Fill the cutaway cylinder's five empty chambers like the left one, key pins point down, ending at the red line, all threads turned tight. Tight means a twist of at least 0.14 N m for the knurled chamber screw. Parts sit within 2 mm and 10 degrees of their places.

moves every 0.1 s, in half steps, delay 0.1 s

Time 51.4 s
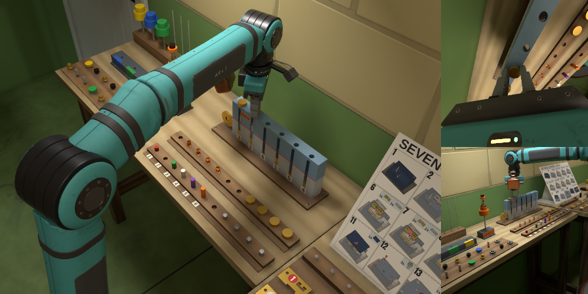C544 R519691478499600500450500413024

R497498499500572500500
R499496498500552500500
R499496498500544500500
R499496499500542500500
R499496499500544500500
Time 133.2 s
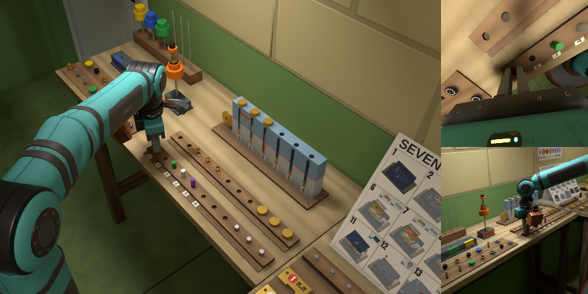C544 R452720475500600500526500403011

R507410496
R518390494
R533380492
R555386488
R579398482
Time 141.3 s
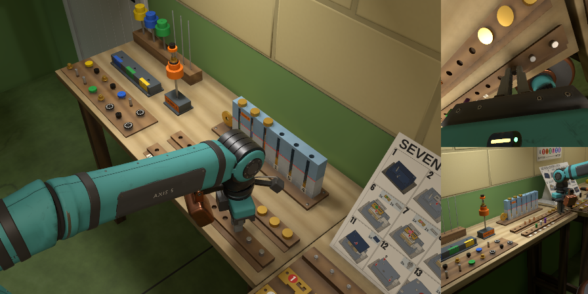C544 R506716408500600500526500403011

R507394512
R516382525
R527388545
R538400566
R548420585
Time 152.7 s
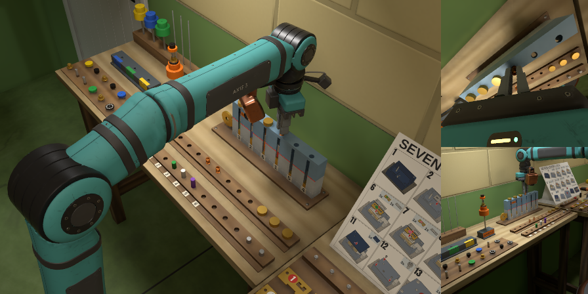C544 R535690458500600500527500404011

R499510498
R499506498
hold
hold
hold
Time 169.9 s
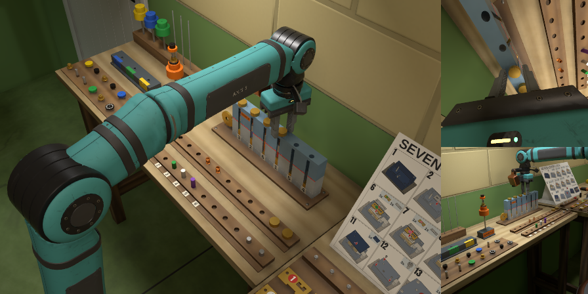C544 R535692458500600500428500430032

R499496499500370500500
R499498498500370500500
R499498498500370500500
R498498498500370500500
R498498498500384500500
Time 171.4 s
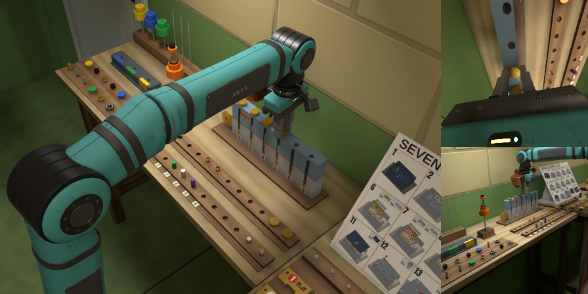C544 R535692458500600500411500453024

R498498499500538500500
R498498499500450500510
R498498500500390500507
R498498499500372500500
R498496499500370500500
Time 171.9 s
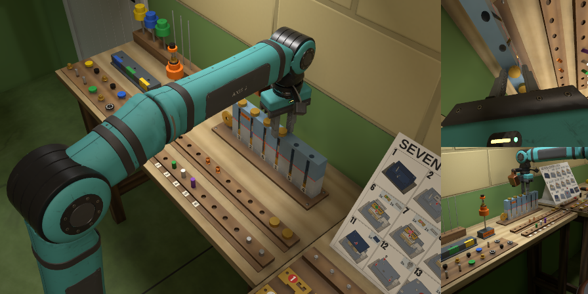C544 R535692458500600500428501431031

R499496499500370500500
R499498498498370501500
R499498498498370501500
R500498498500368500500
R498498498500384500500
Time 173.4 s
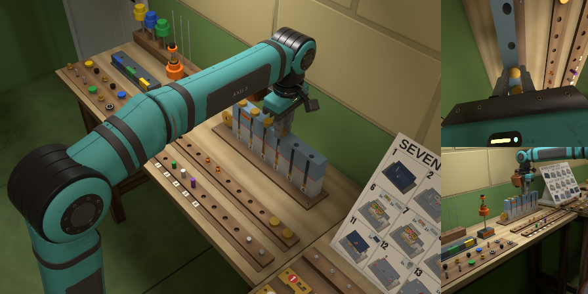C544 R535692458500600500411500453024

R498496499500538500500
R498496499500452500510
R498496500500390500507
R498496499500372500500
R498498499500368500500
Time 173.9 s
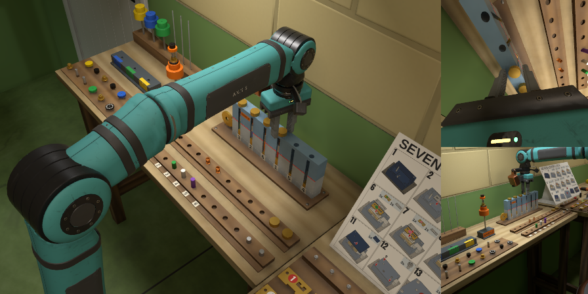C544 R535691458500600500421500438031

R499498499500370500500
R499498498500370500500
R499498498500370500500
R498498498500368500500
R498498500500384500500
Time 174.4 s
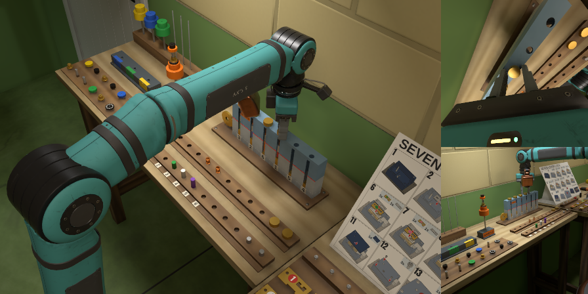C544 R535691458500600501513501401031

R498498500500462500500
R498498499498550499485
R498498499498610499500
R498498499500628500500
R498498498500632500500
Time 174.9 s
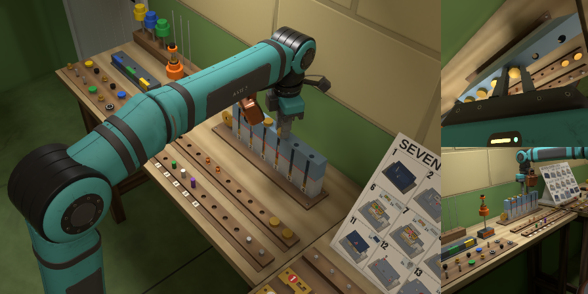C544 R535692458500600500495500400024

R498498498500632500500
R499498498500630500490
R499498498500630500500
R499498498500630500500
R498498499500624500500
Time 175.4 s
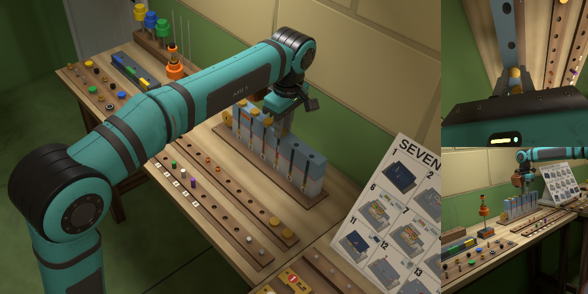C544 R535692458500600500411500453024

R498498499500584500500
R498498499500540500500
hold
hold
hold
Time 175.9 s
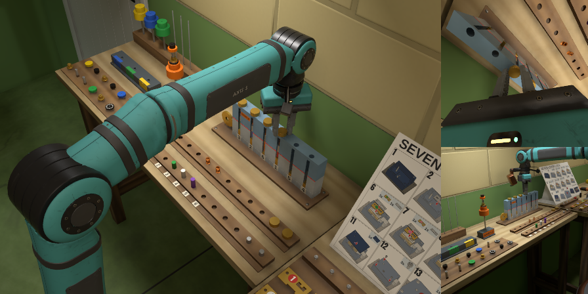C544 R535692458500600500401500489024

R500498498500454500510
R500498498500408500507
R498498498500376500500
R498496499500370500500
R498496499500370500500
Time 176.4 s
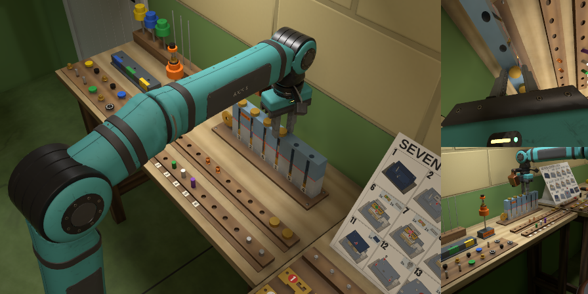C544 R535692458500600500421500438031

R499498499500370500500
R497498499500370500500
R497498499500370500500
R498498500500370500500
R498498498500384500500
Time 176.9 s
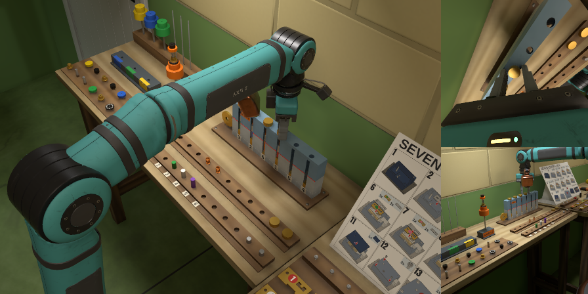C544 R535692458500600500513500401031

R498498500500462500500
R498498499500550500485
R498498499500610500500
R499498497500628500500
R498498498500630500500
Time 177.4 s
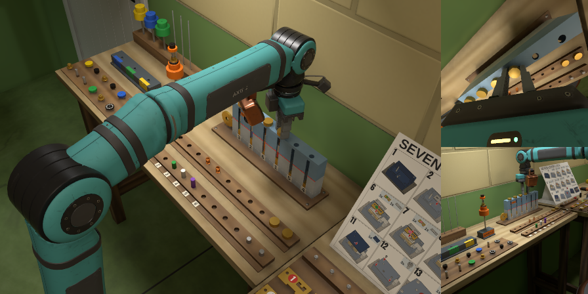C544 R535692458500600500506500400024

R498498498500632500500
R499498498500630500500
R499498498500630500500
R499498498500630500500
R498498499500616500500
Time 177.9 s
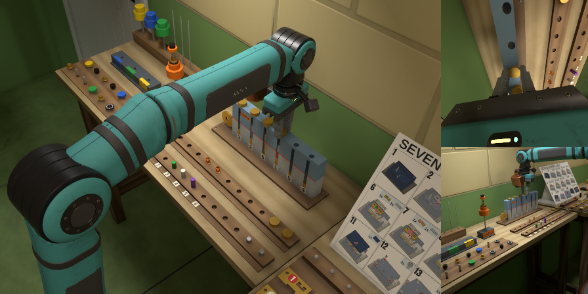C544 R535692458500600500417500444024

R498498499500538500500
R498498499500452500510
R498498500500390500507
R498498499500372500500
R498496499500368500500
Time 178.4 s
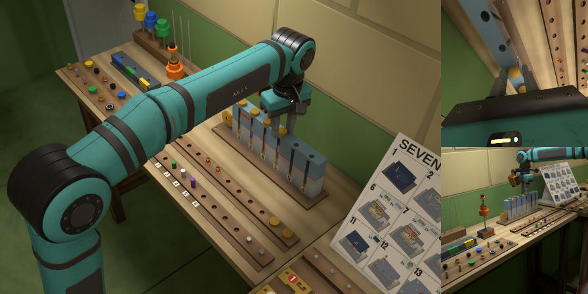C544 R535692458500600500421500438031

R499496499500370500500
R499496498500370500500
R499498498500370500500
R500498498500370500500
R498498498500384500500
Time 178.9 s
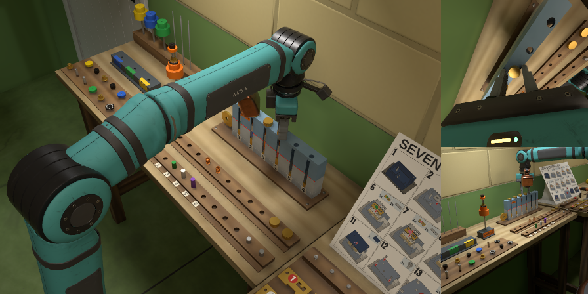C544 R535692458500600501513501401031

R498498500500462500500
R498498499498548499485
R498498499498610499500
R498498499500628500500
R498498498500632500500
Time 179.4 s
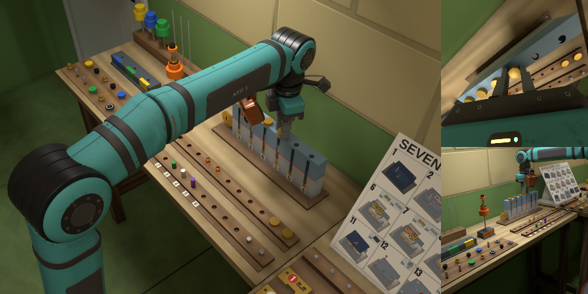C544 R535692458500600500495500400024

R498498498500632500500
R498498499500630500500
R499498498502630499500
R499498498500630500500
R498498499500616500490
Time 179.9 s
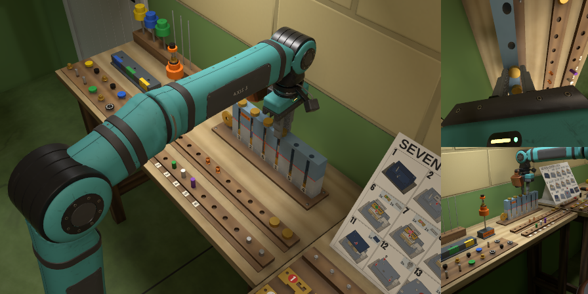C544 R535692458500600500417500444024

R498498499500538500500
R498498499501452498510
R498498500500390498507
R498498499500372500500
R498496499500368500500
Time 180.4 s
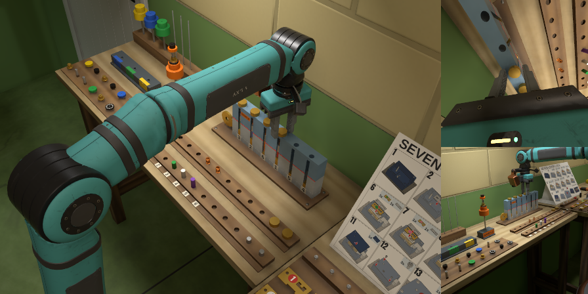C544 R535692458500600500428500431031

R499498499500370500500
R499496498500370500500
R499498498500370500500
R500498500500370500500
R498498498500384500500
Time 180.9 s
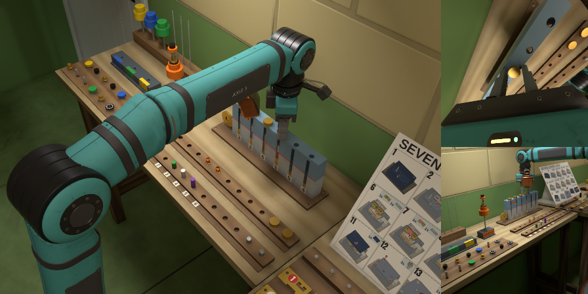C544 R535692458500600500513500401031

R498498500500462500500
R498498499500548500485
R498498499500610500500
R498496499500628500500
R498496498500632500500
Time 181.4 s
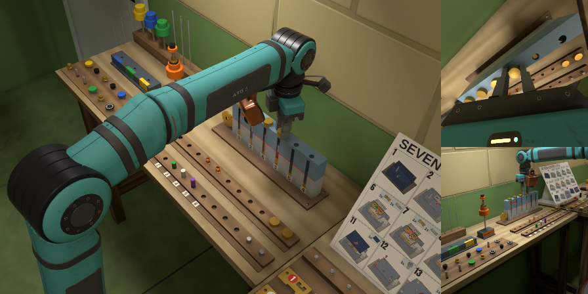C544 R535692458500600500506500400024

R498496498500632500500
R498496499500632500500
R499496498500630500500
R499496498500630500500
R498496499500614500500
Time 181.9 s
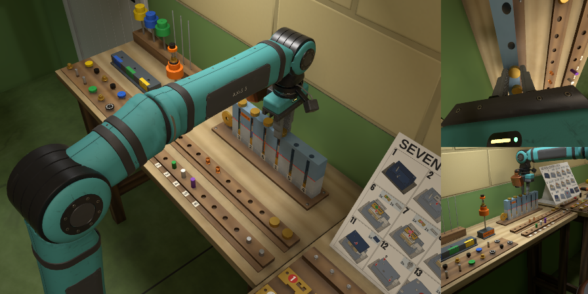C544 R535692458500600500411500454024

R498496499500538500500
R498496499500452500510
R498496500500390500507
R498496499500372500500
R498498499500368500500
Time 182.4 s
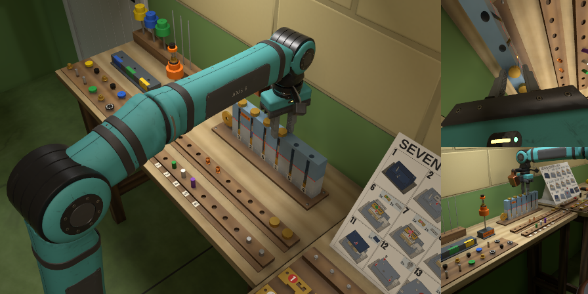C544 R535692458501600500421501438031

R499498499499370501500
R499498498498370501500
R499498498500370500500
R498498498500370500500
R498498498500384500500
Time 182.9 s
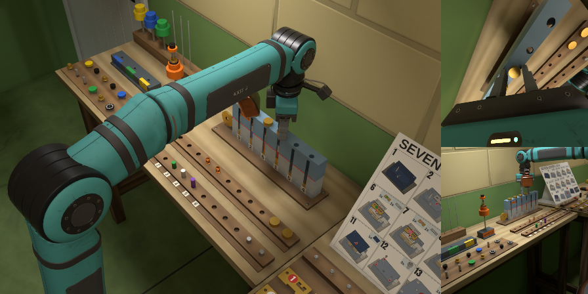C544 R535692458500600500523500403031

R498498500500462500500
R500498500500548500485
R498498499500610500500
R498498499500628500500
R498498498500632500500
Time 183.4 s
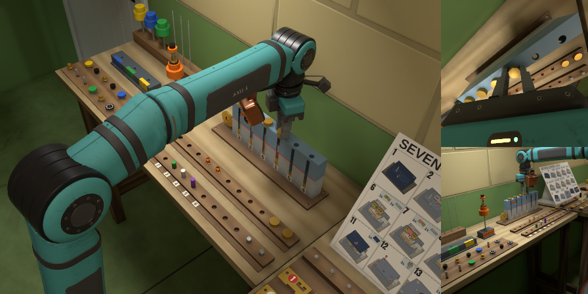C544 R535692458500600500506500400024

R498498498500632500500
R498498499500632500500
R499498498500500500500
hold
hold
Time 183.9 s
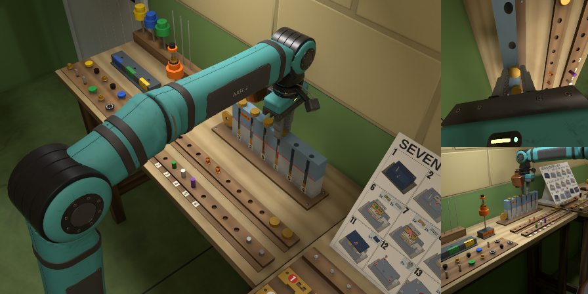C544 R535692458500600500446500416025

hold
hold
R497498499500504500490
R497498499500524500500
R497498499500550500500
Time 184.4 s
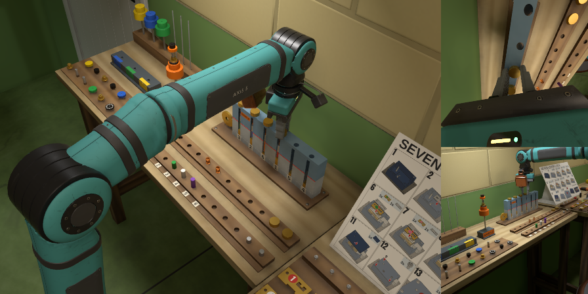C544 R535692458500600500454500411024

R497498499500564500500
R499498498500564500500
R499498498500554500500
R499498499500544500500
R498498499501534498500
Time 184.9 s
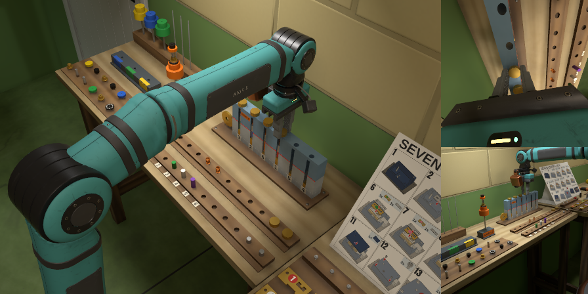C544 R535692458500600500419500442024

R498498499501524498500
R498498499500514500500
hold
hold
hold
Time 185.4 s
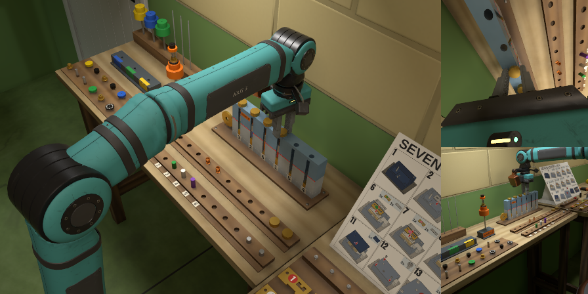C544 R535692458500600500413500451024

R498498499500502500510
hold
hold
hold
R497488498500492500500
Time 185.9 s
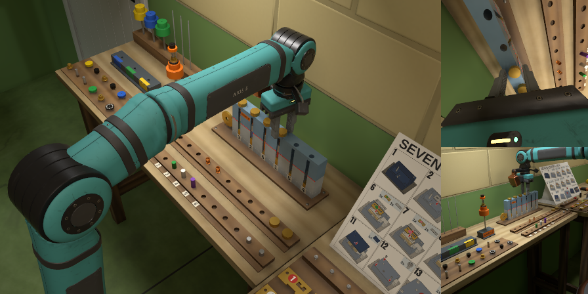C544 R535692458500600500413500452034

R491472495500478500500
R469464489500462500500
R433474479501450498500
R398486471501442498490
R378494464500436500500
